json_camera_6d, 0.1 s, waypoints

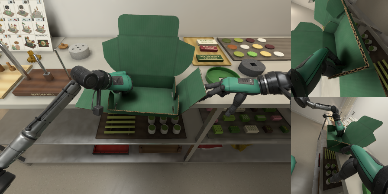R 242 29 490, -32 64 70, -85 -51 8, 95, tips 15 -8 124, 24 102 126, 6 102 125, -10 40 67, -21 39 60. L -94 -26 608, -10 19 98, -97 19 -14, 0, tips 7 -32 124, 20 -44 123, 7 -45 121, -10 -44 55, -22 -41 51. Base. Head 0 41. Camera 1304, 0 -67 -74
{"right": {"position": [0.242, 0.029, 0.490], "rotation": [-0.412, 0.574, -0.708, -0.854, -0.515, 0.080], "gripper": 0.095, "thumb": [0.015, -0.008, 0.124], "index": [0.024, 0.102, 0.126], "middle": [0.006, 0.102, 0.125], "ring": [-0.010, 0.040, 0.067], "little": [-0.021, 0.039, 0.060]}, "left": {"position": [-0.094, -0.026, 0.608], "rotation": [0.213, 0.962, -0.168, -0.971, 0.191, -0.141], "gripper": 0.000, "thumb": [0.007, -0.032, 0.124], "index": [0.020, -0.044, 0.123], "middle": [0.007, -0.045, 0.121], "ring": [-0.010, -0.044, 0.055], "little": [-0.022, -0.041, 0.051]}, "base": [0.000, 0.000, 0.000], "head": [-0.001, 0.722]}

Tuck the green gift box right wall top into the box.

{"right": {"position": [0.234, 0.023, 0.483], "rotation": [-0.489, 0.526, -0.696, -0.843, -0.488, 0.225], "gripper": 0.096, "thumb": [0.015, -0.008, 0.124], "index": [0.024, 0.102, 0.125], "middle": [0.006, 0.103, 0.125], "ring": [-0.010, 0.040, 0.066], "little": [-0.021, 0.039, 0.060]}, "left": {"position": [-0.093, -0.017, 0.618], "rotation": [0.215, 0.957, -0.196, -0.973, 0.192, -0.130], "gripper": 0.000, "thumb": [0.019, -0.067, 0.110], "index": [0.019, -0.034, 0.118], "middle": [0.005, -0.037, 0.117], "ring": [-0.010, -0.044, 0.055], "little": [-0.021, -0.041, 0.052]}, "base": [0.000, 0.000, 0.001], "head": [0.000, 0.722]}
